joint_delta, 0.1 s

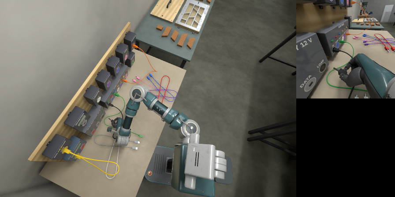R joints 89 33 -126 109 -132 100 25, 521 -220 83, 61 -15 -78, -25 -97 0, 2, tips 20 36 124, 15 61 125, 7 45 63, -10 43 56, -22 41 51. Torso joints 778. Base. Camera 318 34 1211, -2 -40 -91, -98 -16 9

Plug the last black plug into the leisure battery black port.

R483499514442491474466498t503538479i509460476m500500500r500500500l501499500
